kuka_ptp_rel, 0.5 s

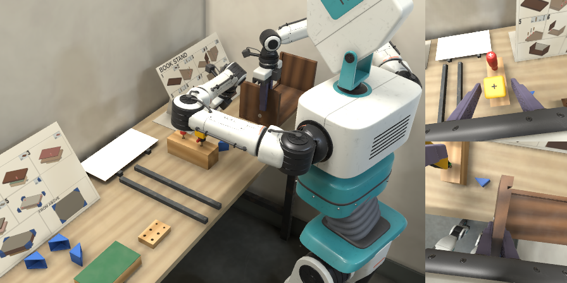R joints 116 25 -116 93 113 -75 45, 477 -112 1003, 0 0 -100, 25 -97 0, 16. L joints 95 24 -97 97 63 -85 90, 577 107 985, 49 14 -86, 26 -97 -1, 75. Torso joints 388. Base. Camera -538 1021 1947, 61 -53 -59, -65 -76 0

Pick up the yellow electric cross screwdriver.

R: PTP_REL {A1 -0.05, A2 0.00, A3 -0.04, A4 0.03, A5 -0.05, A6 0.07, A7 0.02}
R: GRIP(0.0)
L: PTP_REL {A1 -1.03, A2 -0.52, A3 -2.00, A4 -2.39, A5 -1.04, A6 2.87, A7 -0.48}
